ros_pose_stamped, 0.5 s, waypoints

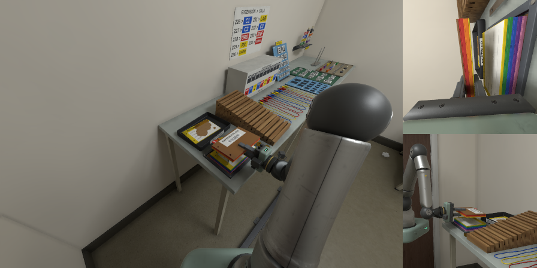R 478 -29 94, 73 68 -8, -6 -6 -100, 17. Base. Head 0 42. Camera 16 150 588, 74 0 -67, 0 -100 0
pose: {position: {x: 0.4778, y: -0.0289, z: 0.0937}, orientation: {x: -0.675, y: 0.290, z: -0.270, w: 0.623}}
gripper: {position: 0.0174}
base: {forward: 0.0000, left: 0.0000, turn_left: 0.000}
head: {pan: -0.001, tilt: 0.732}

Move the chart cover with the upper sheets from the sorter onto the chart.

pose: {position: {x: 0.4779, y: -0.0251, z: 0.0860}, orientation: {x: -0.672, y: 0.286, z: -0.269, w: 0.628}}
gripper: {position: 0.0000}
base: {forward: -0.0001, left: 0.0000, turn_left: 0.000}
